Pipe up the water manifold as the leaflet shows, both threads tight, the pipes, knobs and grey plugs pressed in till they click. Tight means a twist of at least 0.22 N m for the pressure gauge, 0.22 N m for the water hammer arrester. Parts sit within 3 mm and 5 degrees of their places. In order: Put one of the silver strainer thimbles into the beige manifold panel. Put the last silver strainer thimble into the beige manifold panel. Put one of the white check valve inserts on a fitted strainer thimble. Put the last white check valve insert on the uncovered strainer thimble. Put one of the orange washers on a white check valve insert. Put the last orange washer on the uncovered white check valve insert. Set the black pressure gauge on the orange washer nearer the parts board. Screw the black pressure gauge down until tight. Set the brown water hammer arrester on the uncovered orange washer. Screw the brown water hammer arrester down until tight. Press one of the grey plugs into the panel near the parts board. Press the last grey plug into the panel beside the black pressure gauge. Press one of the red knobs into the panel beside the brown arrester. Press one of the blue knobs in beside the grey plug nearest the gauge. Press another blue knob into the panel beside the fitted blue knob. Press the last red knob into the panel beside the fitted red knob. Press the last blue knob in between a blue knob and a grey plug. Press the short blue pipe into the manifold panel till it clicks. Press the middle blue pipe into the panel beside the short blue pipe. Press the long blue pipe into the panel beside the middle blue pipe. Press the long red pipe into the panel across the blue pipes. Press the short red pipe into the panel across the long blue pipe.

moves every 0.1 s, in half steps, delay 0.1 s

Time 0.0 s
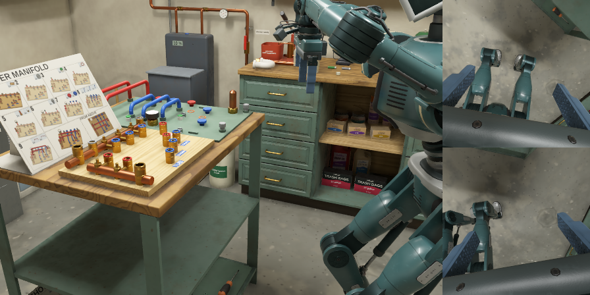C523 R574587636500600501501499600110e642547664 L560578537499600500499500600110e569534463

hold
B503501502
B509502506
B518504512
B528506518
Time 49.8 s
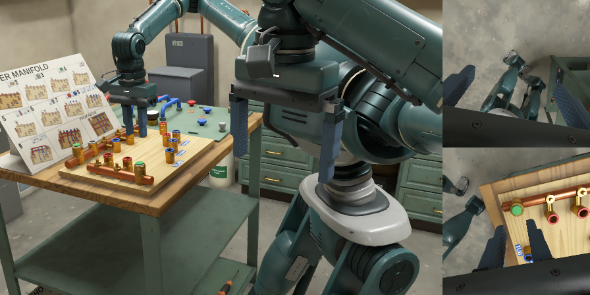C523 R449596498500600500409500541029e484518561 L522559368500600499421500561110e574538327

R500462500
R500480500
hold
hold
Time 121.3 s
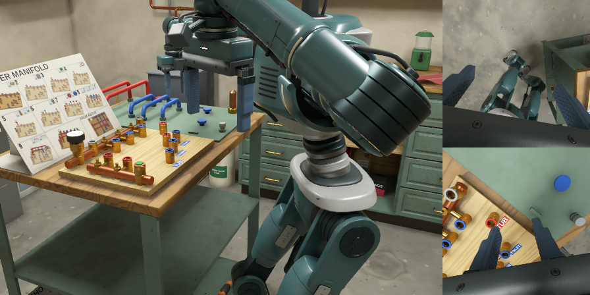C523 R466601605499600500586501551043e537549629 L502559411499600500432500573110e547538362

R569500579500478500500
R570500580501480499500
R570500580501480499500
R572500582501480499500e570496480
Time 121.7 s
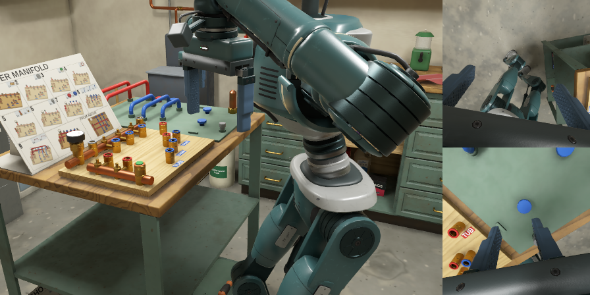C523 R482601622499600500577501564043e557548627 L502559411499600500432500573110e547538362

R570500580501478499500e559504480
R570502583500478500500
R570510580500480500500
R567516578501484499500
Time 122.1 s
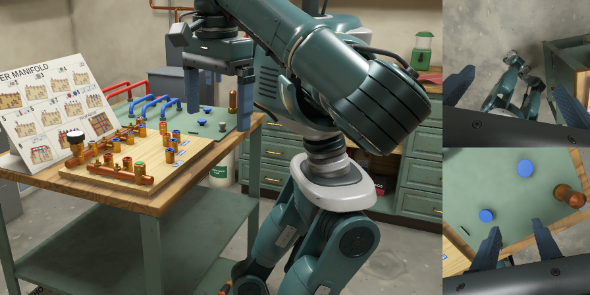C523 R498601640499600499566501575043e570548622 L502559411499600499432500573110e547538362

R560520568501488499500
R549522559
R536520541
R518512522
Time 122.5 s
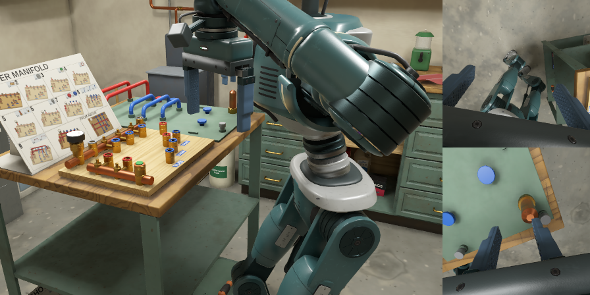C523 R511605655500600499559501581043e577547619 L502559411499600500432500573110e547538362

R508504510
hold
hold
R500506500500498500500
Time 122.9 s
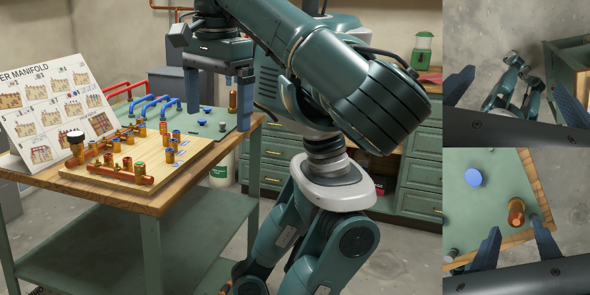C523 R514607658500600500559500581043e577548619 L502559411499600500432500573110e547538362

R501514499e504510498
R501524499
R501536499
R500544500
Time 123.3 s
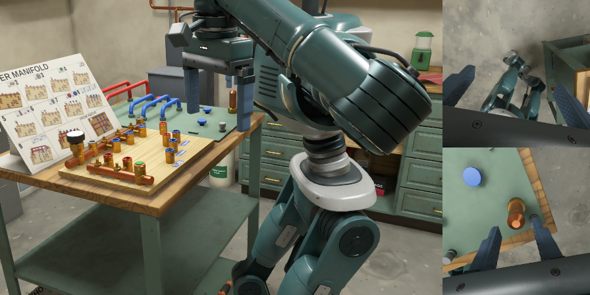C523 R514610658500600500558500582043e578549619 L502559411499600499432500573110e547538362

R500546500
R500544500
R500540500
R500530500
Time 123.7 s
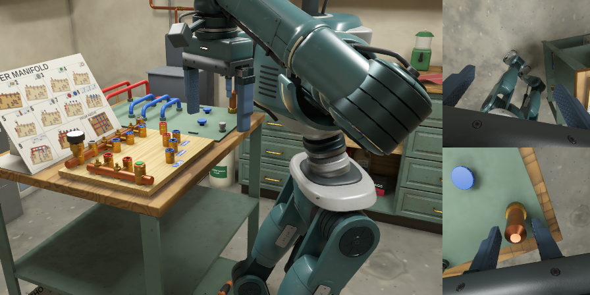C523 R514619658500600500558500582043e577551620 L502559411499600499432500573110e547538362

R500518500
R499508501501500501500
hold
hold
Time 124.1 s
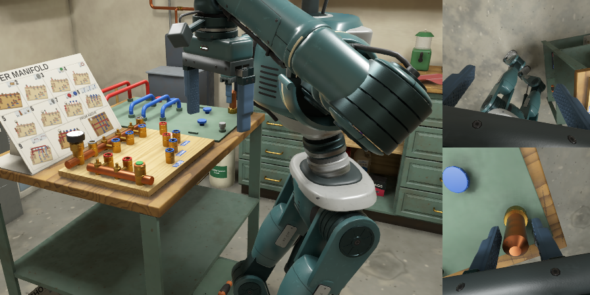C523 R514624658500600500558500582043e576551620 L502559411499600499432500573110e547538362

R501498499500500500478
Re500506500
R500500500
hold
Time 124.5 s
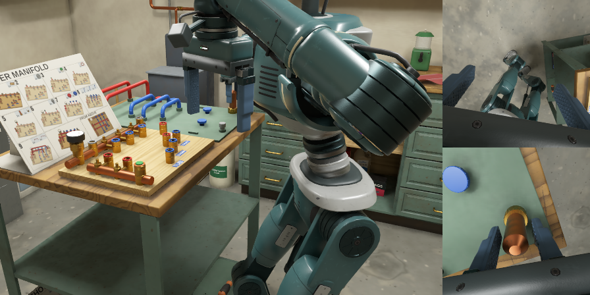C523 R514624658499600500558500582043e576552620 L502559411499600500432500573110e547538362

hold
hold
hold
hold
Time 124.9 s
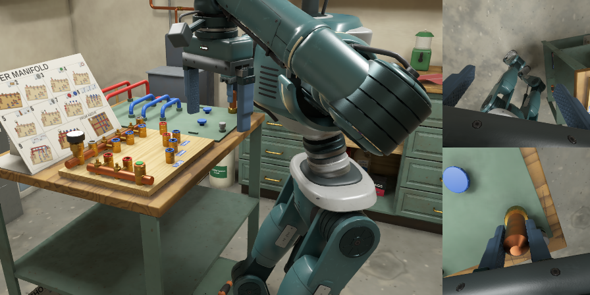C523 R514624658499600500558500582027e576552620 L502559411499600499432500573110e547538362

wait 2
R500488500
R499472499
R492446488
R485426475500496500500
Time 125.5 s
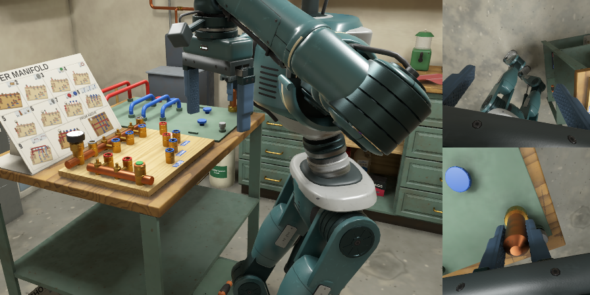C523 R514621658499600500558500582027e577551619 L502559411499600499432500573110e547538362

R476416461500490500500e501486499
R466420448499482499500e496488502
R457432434499476499500e485490508
R450450424500470500500e479494511
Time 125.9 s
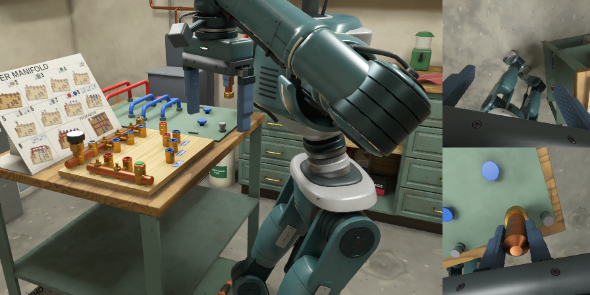C523 R509604650499600500551500586027e577548619 L502559411499600499432500573110e547538362

R444468416500466500500e470498516
R442482412499466499500e461502519
R441492411500468500500e451502521
R441498411500468500500e444506522
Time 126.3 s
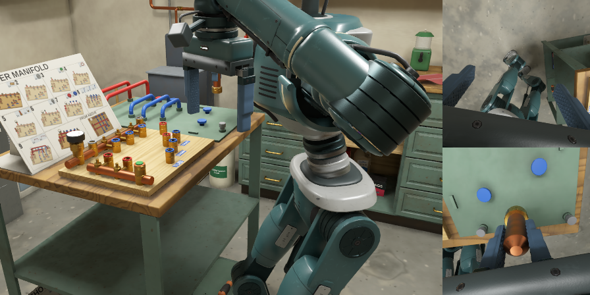C523 R497596632500600500529500596027e570547622 L502559411499600499432500573110e547538362

R439500409499466501500
R441500411497466500500
R441500411499466499500
R441500411500466500500
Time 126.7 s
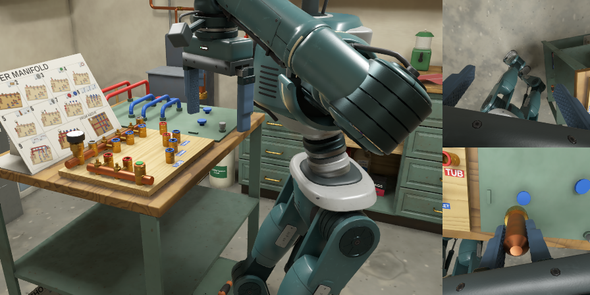C523 R483596613500600500505500600027e556548627 L502559411499600499432500574110e547538362

R442500409499466501500
R445498406499468501500
R449498405499466501500
R456500403500466500500
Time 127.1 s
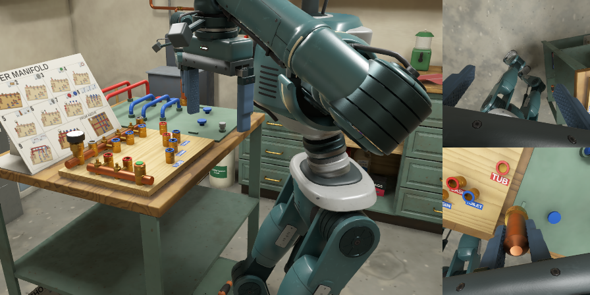C523 R470596593500600500479500598027e535549629 L502559411499600499432500573110e547538362

R463500401500468500500
R468498398499468501500
R474498395499466501500
R480500395500466500500
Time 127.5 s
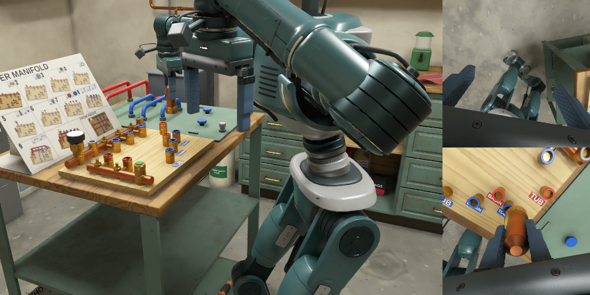C523 R462596571500600500455500590027e513552624 L502559411499600499432500573110e547538362

R482500395499466499500e406502449
R484498393499466499500
R484496396499468501500
R482498395499468501500
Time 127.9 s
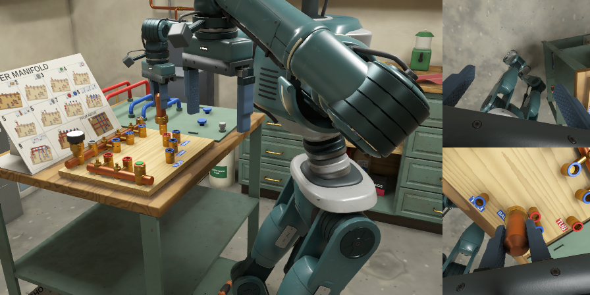C523 R457596548500600500434500575027e492553613 L502559411499600499432500573110e547538362

R484502393500466500500
R484504393500466500500
R484506393497468500500
R484510396497472500500
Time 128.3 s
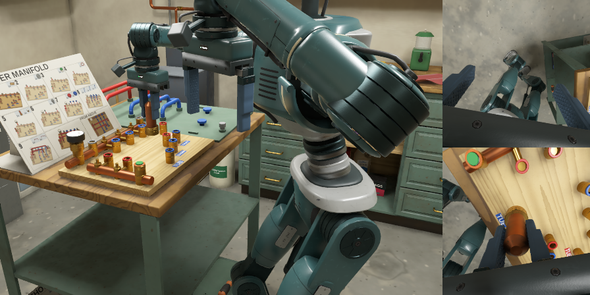C523 R453597525500600501417500556027e475554595 L502559411499600499432500573110e547538362

R486518406499480501500
R486524417499488501500
R490522442
R494514465
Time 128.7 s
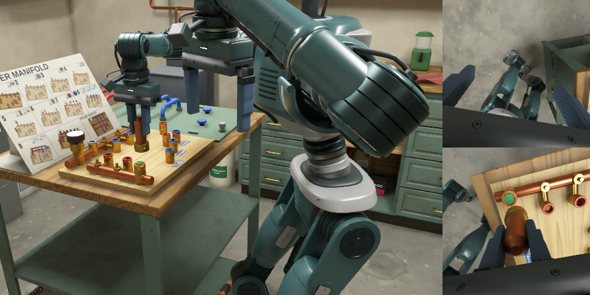C523 R450600504500600500409500542027e466556576 L502559411499600499432500573110e547538362

R498506485
R500500497500500500500
hold
R499498501
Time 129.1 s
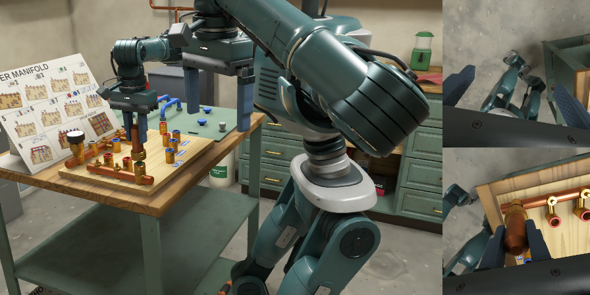C523 R449602499500600500409500542027e464557572 L502559411499600499432500573110e547538362

hold
R500504500e500494500
R501508501
R501510501500500503500
R500512500
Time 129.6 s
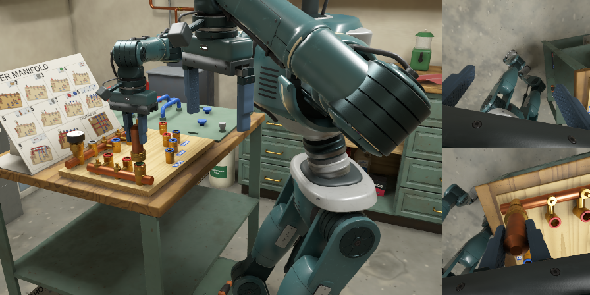C523 R449603499500600500409500542027e464556572 L502559411499600500432500573110e547538362

R500510500500500500500
R500510500
R500510500
R500510500
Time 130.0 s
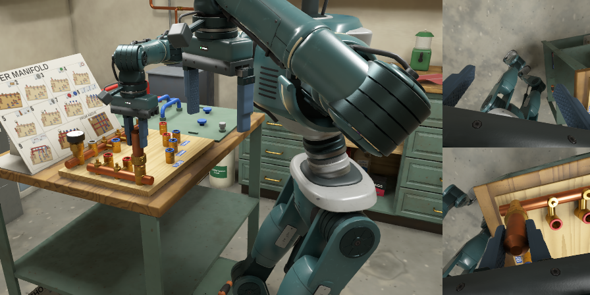C523 R449606499499600500409499542027e465558572 L502559411499600500432500573110e547538362

R500510500
R500510500
R500510500
R500510500
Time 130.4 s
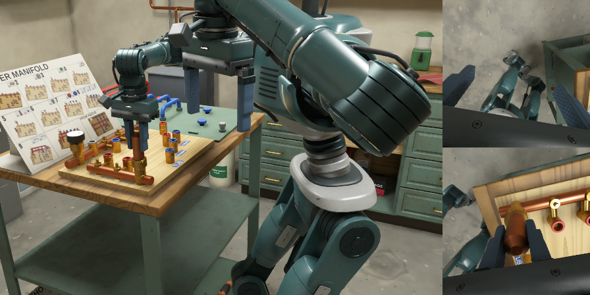C523 R449608499499600500409499542027e465559572 L502559411499600499432500573110e547538362

R500500500
hold
hold
hold
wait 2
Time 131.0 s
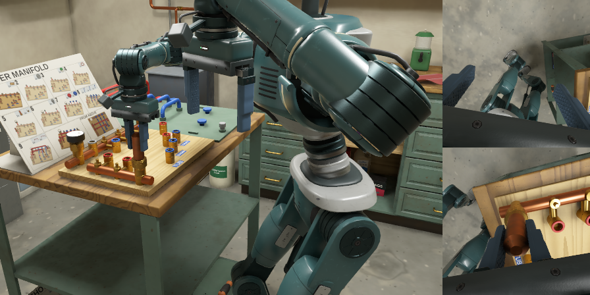C523 R449608499499600500409499542027e465559572 L502559411499600499432500573110e547538362

R499500501500542500505
R499500501500582500500
R499500501500596500500
R500500500499596499500
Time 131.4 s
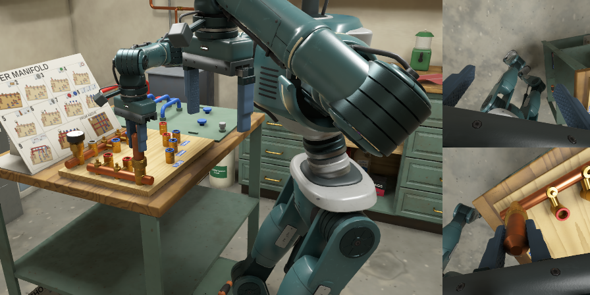C523 R449608499499600500432499573027e465560572 L502559411499600500432500573110e547538362

R500500500499598499500e500500500
R500500500499598499500
R500500500499598499500
R500500500497598497500
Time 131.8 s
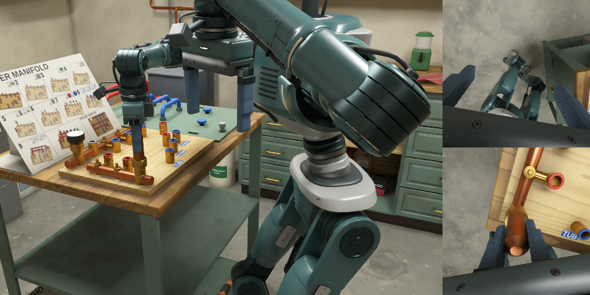C523 R449608499499600501499499600027e465560572 L502559411499600499432500573110e547538362

R500500500497598497500
R500500500499598499500
R500500500499598499500e502502504
R499500499497598500500
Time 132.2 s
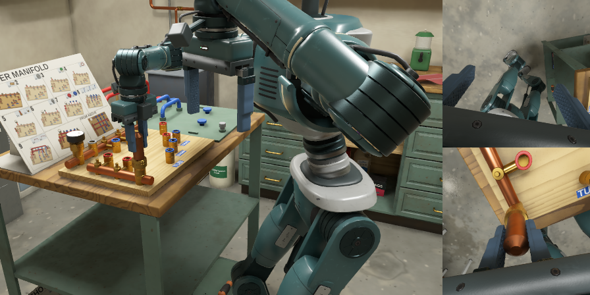C523 R449608499499600500566500575027e465563572 L502559411499600499432500573110e547538362

R499500499497598500500
R499500499497592500500
R499500499497558500500
hold
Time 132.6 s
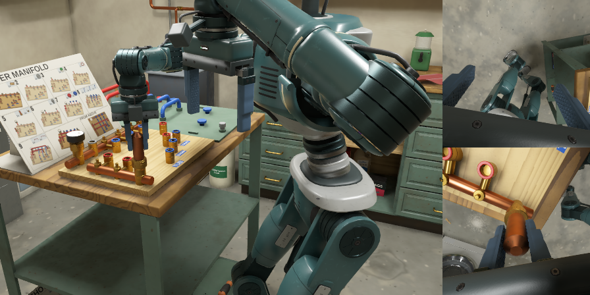C523 R449608499499600500599501517027e465564572 L502559411499600499432500574110e547538362

hold
R499500499500500500500
hold
R499500499500498500510
R499500499500498500507
hold
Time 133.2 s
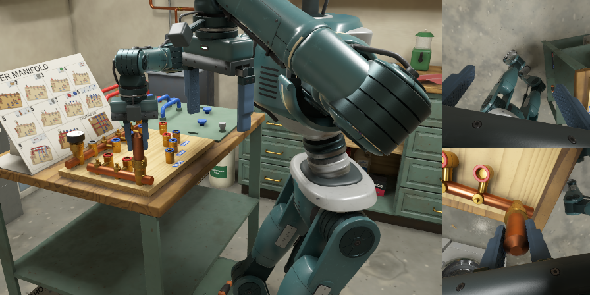C523 R449608499499600500599501513028e465564572 L502559411499600499432500573110e547538362

hold
hold
hold
R501500501503492500500
R501500501503454500500
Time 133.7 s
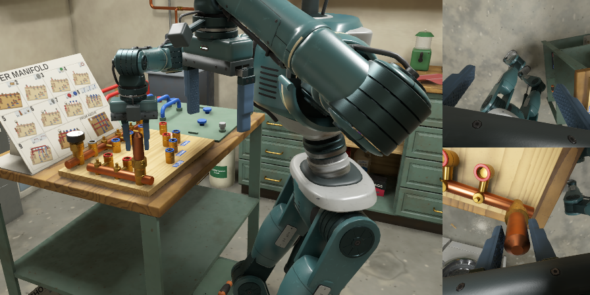C523 R449608499499600500599501514034e465564571 L502559411499600499432500573110e547538362

R500500500501414499500e497488497
R500500500500394500500
R500500500500392500500
R500500500500392500500
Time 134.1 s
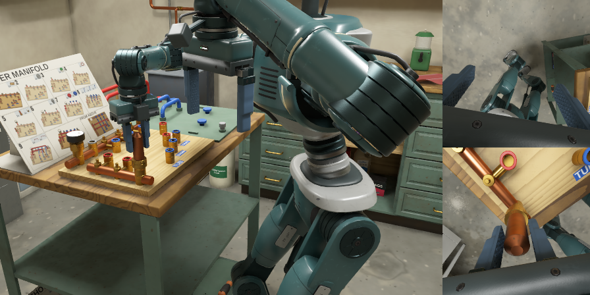C523 R449608499499600501571500570034e465562571 L502559411499600500432500573110e547538362

R500500500499392499500
R500500500500392500500e499486501
R500500500500394500500
R500500500501392499500
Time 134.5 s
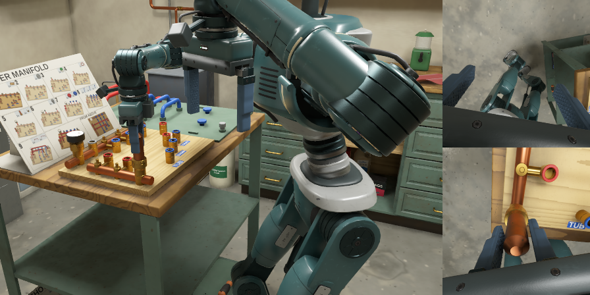C523 R449608499499600501498499600034e465561571 L502559411499600499432500573110e547538362

R500500500501390499500
R500500500500390500500
R500500500500392500500
R500500500500392500500e500492503
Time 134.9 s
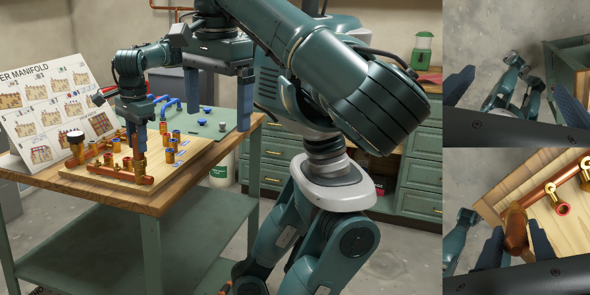C523 R449608499500600501426499567034e465560571 L502559411499600499432500573110e547538362

R500500500500390500500
R500500500500392500500
R500502500501392499500
R500500500501392499500e499488501
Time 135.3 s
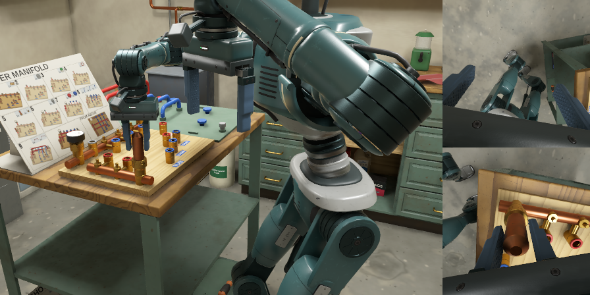C523 R449608499499600501400499491034e465559571 L502559411499600499432500573110e547538362

R500500500499392499500
R500498500499392499500
R500500500500390500500
R500500500500392500500
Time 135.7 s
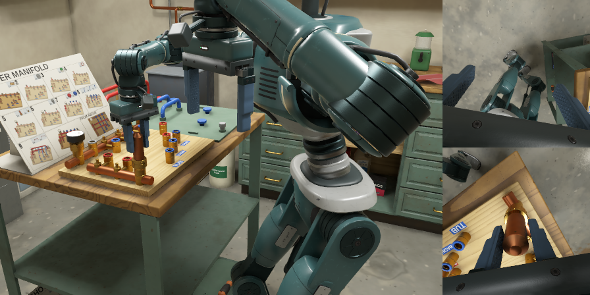C523 R449608499500600501438501422034e464557572 L502559411499600499432500573110e547538362

R500500500500390500500e500492503
R500500500500392500500
R500500500500394500500
R500500500500390500500
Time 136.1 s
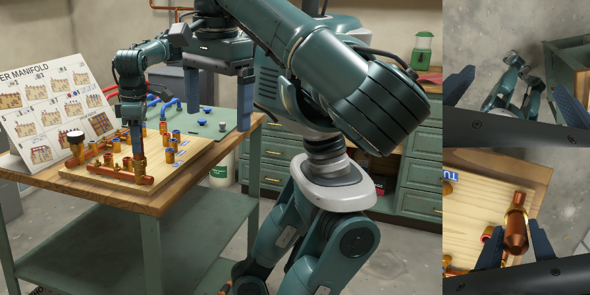C523 R449608499499600501515501401034e464556572 L502559411499600499432500573110e547538362

R500500500499390499500
R500500500499392499500e500490503
R500500500500400500500
R500500500500438500500
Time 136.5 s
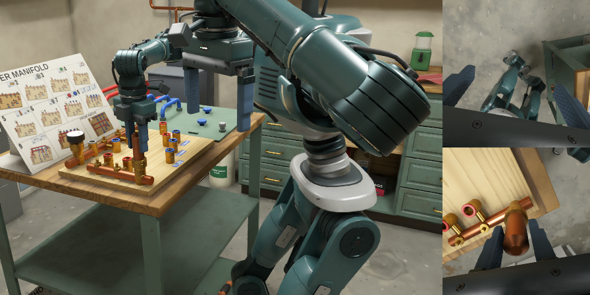C523 R449608499500600501582501443034e464556572 L502559411499600499432500573110e547538362

R500500500500478500500
hold
R500500500500500500489
hold
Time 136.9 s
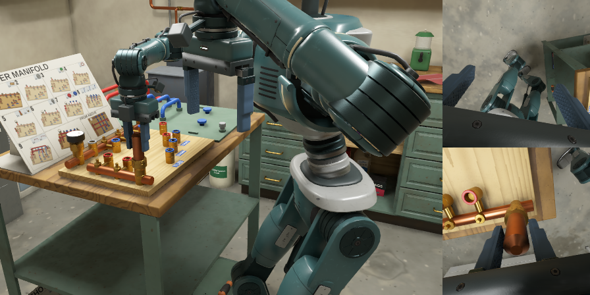C523 R449608499499600501591501459034e464555572 L502559411499600499432500573110e547538362

hold
hold
R500500500500508500500
R500500500500546500500
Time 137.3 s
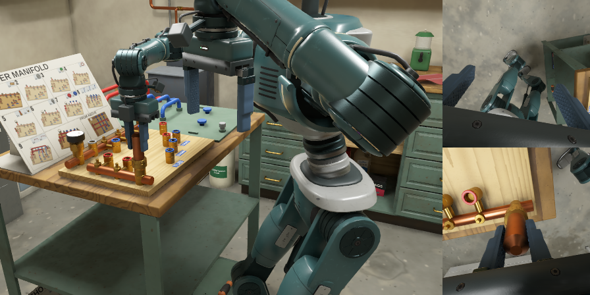C523 R449608499500600501591501459028e464555572 L502559411499600499432500573110e547538362

R500500500500586500500
R500500500500606500500
R500500500500608500500
R500500500501608501500e500500500
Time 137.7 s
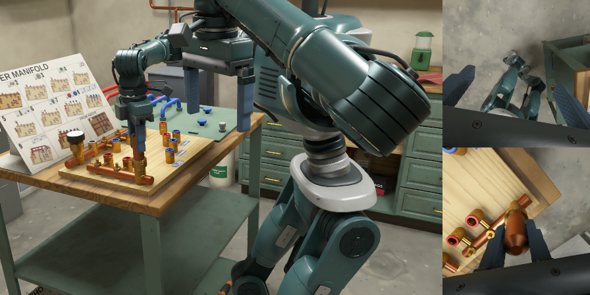C523 R449608499500600501549501413028e464556572 L502559411499600499432500573110e547538362

R500500500501608501500
R500500500501610501500
R500500500501608501500
R500500500501610501500e500500500
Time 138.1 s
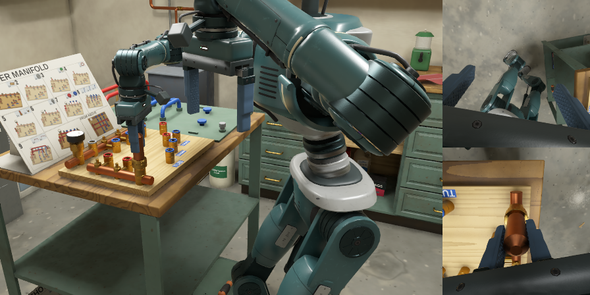C523 R449608499500600501470501405028e465557572 L502559411499600499432500573110e547538362

R500500500501608501500
R500500500501608501500
R500500500500610500500e500504500
R500500500500610500500
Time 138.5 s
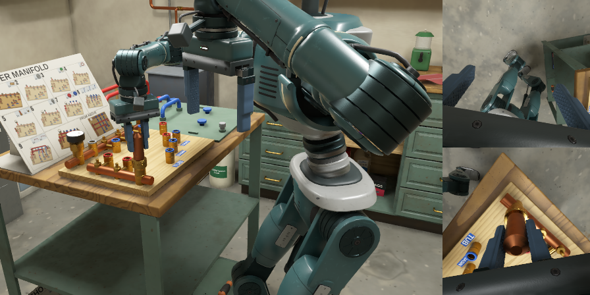C523 R449608499499600501410500457028e465558572 L502559411499600499432500573110e547538362

R500500500500610500500
R500500500500610500500e500502500
R499500499500608500500
R499500499500608500500
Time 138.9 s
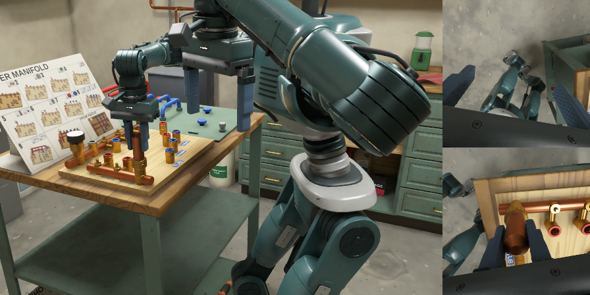C523 R449608499500600501407499537028e465559572 L502559411499600499432500573110e547538362

R499500499500610500500
R499500499500608500500e500502500
R499500499501608501500
R499500499501608501500
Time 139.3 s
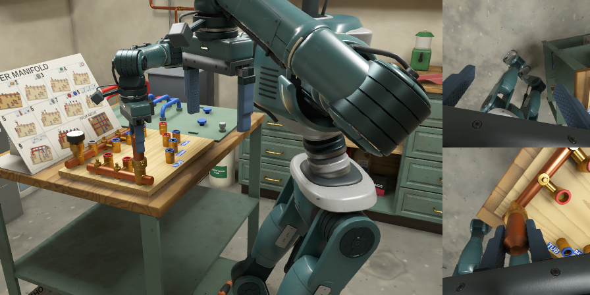C523 R449608499500600501463499593028e465560572 L502559411499600499432500573110e547538362

R499500499500608500500
R499500499500608500500
R497500500501610501500e500500500
R497500500501610501500
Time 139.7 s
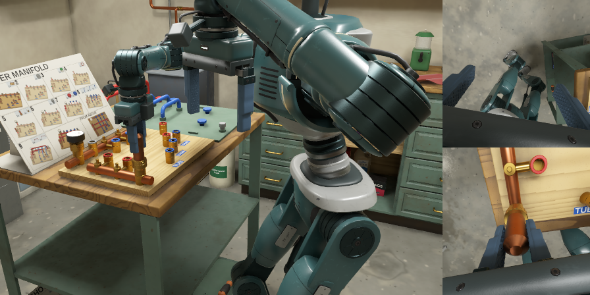C523 R449608499500600501543499590028e465562571 L502559411499600499432500573110e547538362

R497500500500610500500
R499500501500610500500
R500500500500602500500
R500500500500562500500
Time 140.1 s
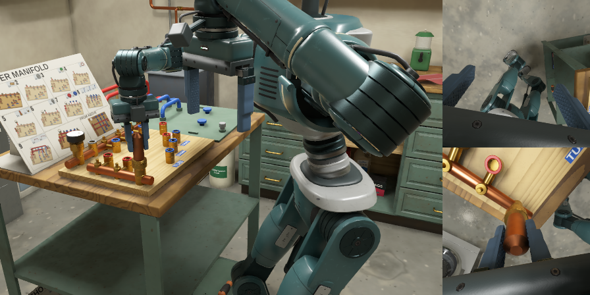C523 R449608499500600501595500531028e465563571 L502559411499600499432500573110e547538362

R500500500500522500500
hold
hold
R499500501500500500510
R499500501500500500507
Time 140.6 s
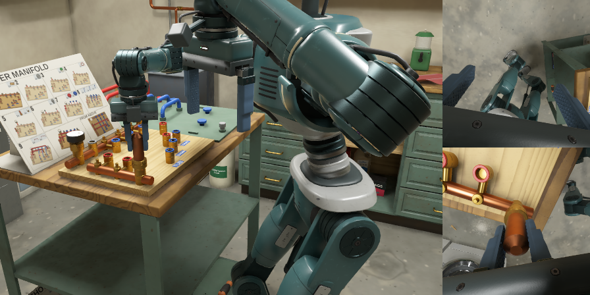C523 R449608499500600501599500512028e465564571 L502559411499600499432500573110e547538362

hold
hold
R501500499500492500500
R501500499500454500500e499492499
